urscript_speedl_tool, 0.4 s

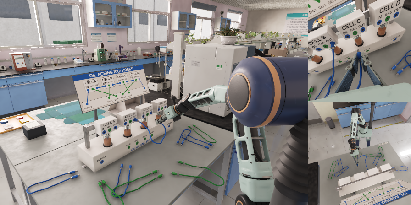R 42 524 1088, -52 66 54, 75 7 65, 12. Base. Camera 727, 1 34 94, 100 -2 0

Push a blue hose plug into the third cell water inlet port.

speedl(in_tool([0.074, -0.050, 0.046, 0.04, 0.06, -0.21]), a=5)
rq_move(255)
set_base([0.000, 0.000, 0.000])
